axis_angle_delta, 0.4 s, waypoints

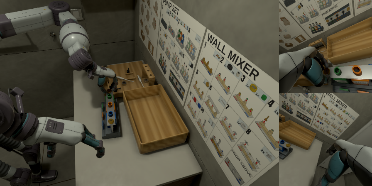R 612 -353 1211, 1 0 -100, 100 0 1, 119, tips 21 -14 152, 30 130 154, 6 130 154. L 687 126 1027, -2 -2 -100, -87 -49 3, 27, tips 22 -34 153, 33 -82 154, 8 -82 154. Camera 765 -637 1711, 10 72 -69, 99 -11 2

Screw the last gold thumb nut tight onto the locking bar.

right position: 0.1 -0.1 0.0; rotation: 0.96 -0.09 0.27 0.1; thumb: 0.0 0.0 0.0; index: 0.0 0.0 0.0; middle: 0.0 0.0 0.0
left position: 0.1 -0.1 0.0; rotation: 0.14 0.02 0.99 7.2; gripper: 1.8; thumb: -0.1 -0.7 0.0; index: 0.0 -0.1 0.0; middle: 0.1 0.5 0.0
